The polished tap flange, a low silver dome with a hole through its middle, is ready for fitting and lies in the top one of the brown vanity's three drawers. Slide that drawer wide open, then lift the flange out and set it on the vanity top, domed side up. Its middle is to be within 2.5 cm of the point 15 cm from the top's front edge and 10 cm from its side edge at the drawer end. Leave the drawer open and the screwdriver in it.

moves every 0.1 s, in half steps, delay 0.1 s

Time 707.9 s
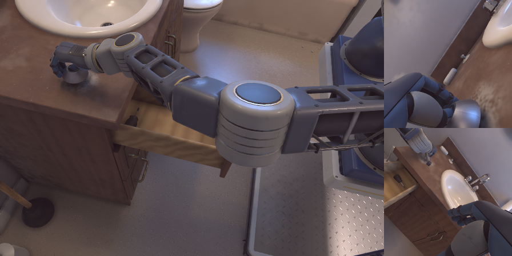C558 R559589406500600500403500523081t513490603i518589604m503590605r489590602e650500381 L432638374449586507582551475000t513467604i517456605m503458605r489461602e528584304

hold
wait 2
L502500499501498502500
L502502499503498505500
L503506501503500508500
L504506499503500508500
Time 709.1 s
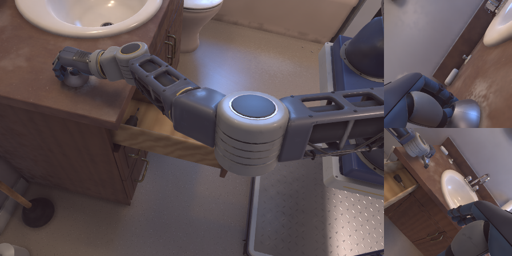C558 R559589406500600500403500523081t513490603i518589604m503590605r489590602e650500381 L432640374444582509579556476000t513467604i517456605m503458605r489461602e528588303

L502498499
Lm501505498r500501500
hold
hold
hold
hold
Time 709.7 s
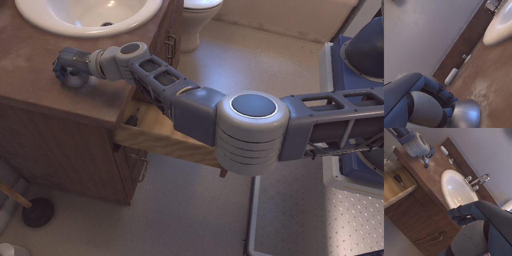C558 R559589406500600500403500523081t513490603i518589604m503590605r489590602e650500381 L432640374444583509579556476000t513467604i517456605m503458605r489462602e528588303

Lt499500500i500497500m500496501r500497500
Lt500499500i499497500m500497500
Lt500499500m500497500
L501498502t500499500i499494502m500494503r500494502
Lm500494503
Li500494501m500494502r500494502
Li500494501m500494502r500494502
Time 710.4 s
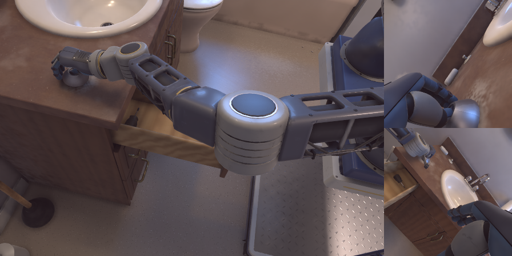C558 R559589406500600500403500523081t513490603i518589604m503590605r489590602e650500381 L432640374444583509579556476005t513467604i516449606m503451608r489455603e528588303

Li500494501m500494502r500494502
Li500494501m500494502r501494502
Li500494501m500495501r501494501
Li500494500m499496500r501494501
Li500494500m499496500r501494501
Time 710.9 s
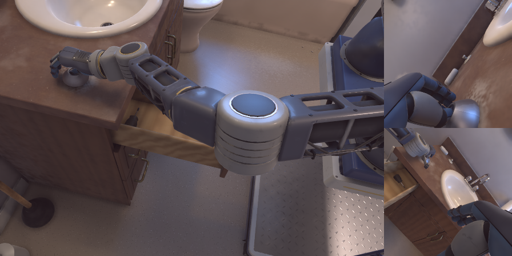C558 R559589406500600500403500523081t513490603i518589604m503590605r489590602e650500381 L432640374444583509579556476014t513467604i516440608m503442610r490446606e528588303

L502496499i500494500m500496500r501494501
L506492498i500494500m500495500r501495500
L509486496i500494500m500495501r500495500
L514478496i500494500m500495501r500495500
L517474494i500494500m500495500r500495500
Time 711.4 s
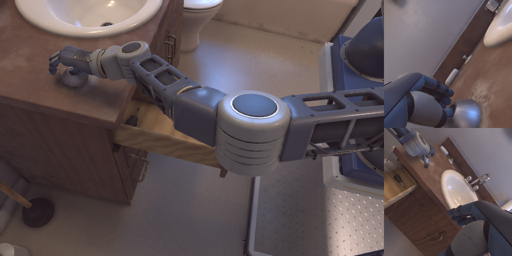C558 R559589406500600500403500523081t513490603i518589604m503590605r489590602e650500381 L433639374444583509579556476022t513467604i516430608m502435610r491437607e528587302

L522468493i500494499r500495500
L526466493i501494499m500497499r500495500
L532460491m501497499r500495500e509474473
L538458489i501497500m501497499
L542454487i500497500m501497499r500497499
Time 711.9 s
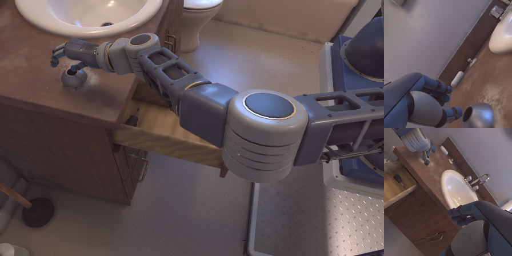C558 R559589406500600500403500523081t513490603i518589604m503590605r489590602e650500381 L439631372444583509579556476028t513467604i517423607m503429610r491430607e530580297

L546450487i500496499m500497499r499497499
L546450487i500496499m500497499r499496499
L543454486m500497499r500495499
L537462490m500496499r500495499e515472479
L526470493i500497499m500496499r500495499
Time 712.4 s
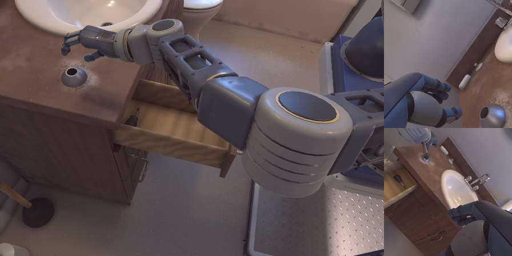C558 R559589406500600500403500523081t513490603i518589604m503590605r489590602e650499381 L451619369444582509579556476032t513467604i517419607m503425608r490424606e534568289

L514484496i500497499m500495499r500495499
L506492498m500495499r500495499
Lm500495499r500495499
Lm500495499r500496499
Lm500495499r499496499
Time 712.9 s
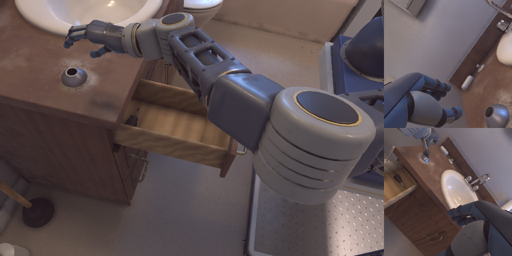C558 R559589406500600500403500523081t513490603i518589604m503590605r489590602e650499381 L454615368444583509579556476036t513467604i517419607m503418607r490416604e536566286

Lm500495499r499496499
L501498502m500496499r500497499
Lr500497499
hold
hold
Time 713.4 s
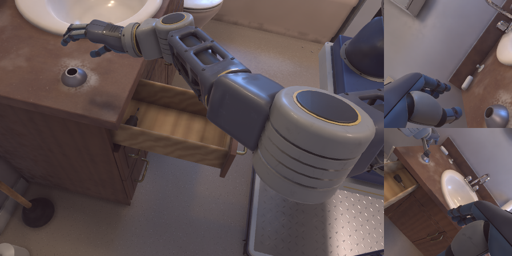C558 R559589406500600500403500523081t513490603i518589604m503590605r489590602e650499381 L454615368444583509579556476039t513467604i517419607m503411606r490411603e536566286

hold
hold
hold
hold
hold
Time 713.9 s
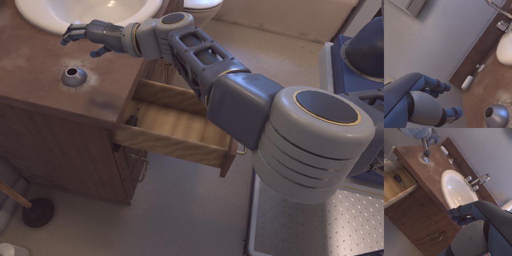C558 R559589406500600500403500523081t513490603i518589604m503590605r489590602e650499381 L454615368444583509579556476040t513467604i517418607m503411605r490410603e536566286

hold
Li500497499
hold
hold
hold
hold
hold
hold
hold
hold
hold
hold
hold
hold
hold
hold
hold
hold
Li500497499
hold
hold
hold
hold
hold
hold
hold
hold
hold
hold
hold
hold
Li500497499
hold
hold
hold
hold
hold
hold
hold
hold
Li500497499
hold
hold
hold
hold
Li500497499
hold
hold
Li501497499
hold
hold
Li500497499
hold
Li500497499
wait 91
done
